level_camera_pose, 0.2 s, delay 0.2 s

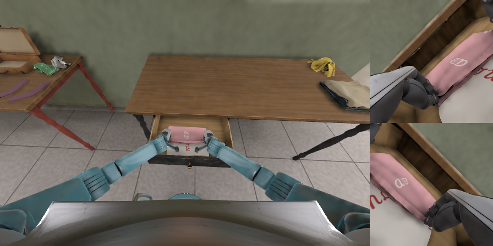R 132 715 361, 0 99 11, 4 -11 99, 0, tips 16 41 123, 22 50 126, 5 39 120. L -103 714 370, 1 99 10, -4 10 -99, 0, tips 14 -37 124, 21 -48 125, 5 -48 124. Base. Head 0 55. Camera 1400, 0 82 57, 100 0 0
R533679340500599511504489599000t500500500i500500500m500500500 L474679343501599510496510401000t500500500i500500500m500500500 B500500500 E500500

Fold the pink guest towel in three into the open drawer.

R533678339500600506504494600000t500491501i499513501m499521505 L474678341500600505496505400000t502505499i500486501m499487501
